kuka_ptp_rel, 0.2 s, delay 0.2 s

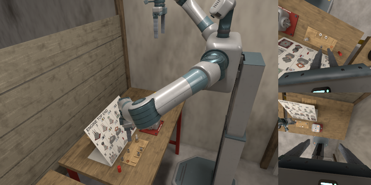R joints 134 24 -90 103 -47 98 -98, 438 -60 705, 0 0 -100, 0 -100 0, 128. L joints 79 65 -108 112 -106 66 -95, 491 395 167, 0 -1 -100, -55 84 -1, 24. Torso joints 923. Base. Camera 50 1110 977, 38 -78 -50, -91 -40 -6

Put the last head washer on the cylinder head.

L: PTP_REL {A1 -3.82, A2 -2.33, A3 -0.98, A4 -4.99, A5 -1.05, A6 -4.17, A7 -6.64}
